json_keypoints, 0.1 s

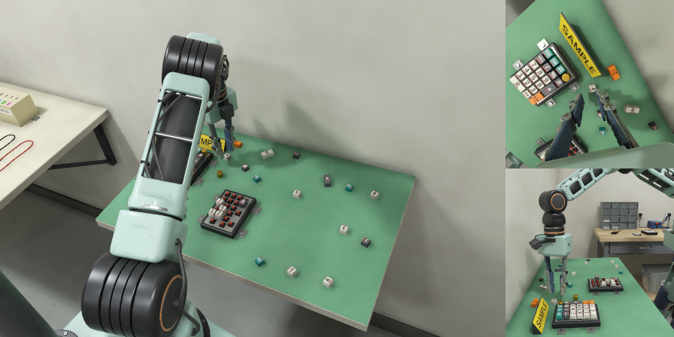R 583 314 55, 0 1 -100, 98 -22 0, 29. Base. Camera -106 -338 847, 57 46 -69, 55 -83 -10
{"arm": {"points": [583.6, 313.0, 174.9, 559.2, 319.5, 55.0, 607.4, 308.8, 54.8]}, "base": [0.0, 0.0, 0.000]}

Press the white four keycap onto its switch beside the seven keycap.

{"arm": {"points": [592.4, 319.4, 168.2, 569.1, 323.9, 48.0, 617.9, 316.6, 48.4]}, "base": [0.0, -0.1, 0.000]}
